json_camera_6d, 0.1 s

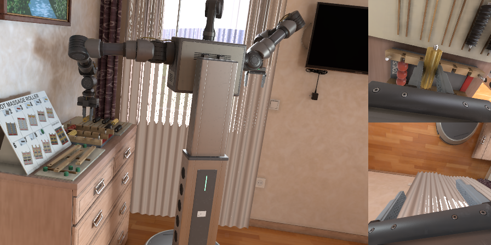R 453 -243 2253, -11 96 24, -96 -4 -28, 110. L -554 -24 1994, -11 96 24, 99 13 -6, 27. Base. Camera 601, 11 -96 -24
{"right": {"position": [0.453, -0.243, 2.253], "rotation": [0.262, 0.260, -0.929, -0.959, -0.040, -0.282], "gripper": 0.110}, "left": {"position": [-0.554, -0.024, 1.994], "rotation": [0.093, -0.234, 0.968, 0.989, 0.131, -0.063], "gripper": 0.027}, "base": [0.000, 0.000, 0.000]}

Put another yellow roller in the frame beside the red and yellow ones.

{"right": {"position": [0.454, -0.243, 2.254], "rotation": [0.262, 0.260, -0.929, -0.959, -0.041, -0.282], "gripper": 0.110}, "left": {"position": [-0.573, -0.013, 1.954], "rotation": [0.092, -0.232, 0.968, 0.989, 0.132, -0.063], "gripper": 0.000}, "base": [0.000, 0.000, 0.000]}
